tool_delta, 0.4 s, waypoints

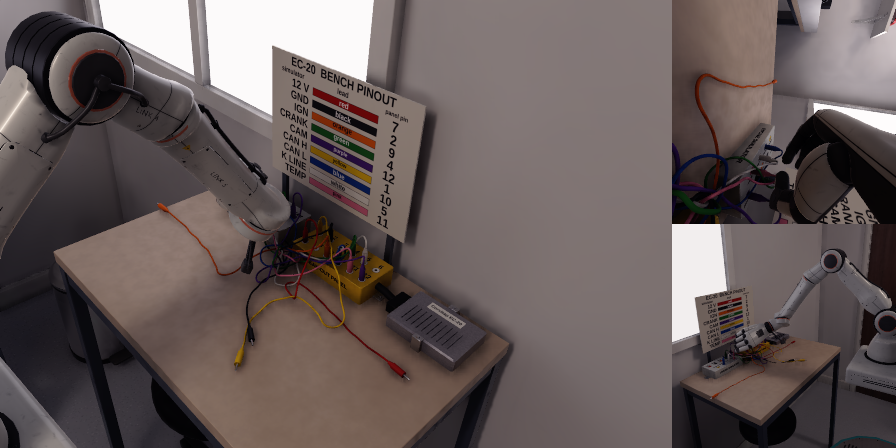R -113 671 1042, 41 52 75, -86 -6 51, 4, tips 24 48 154, 25 86 157, 9 62 105, -14 57 94, -30 56 84. Base. Camera 778, 4 57 82, 100 -6 0

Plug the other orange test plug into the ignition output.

R509536482527506537499t500499500i500500500m500500500r500500500l500500499 B500500500
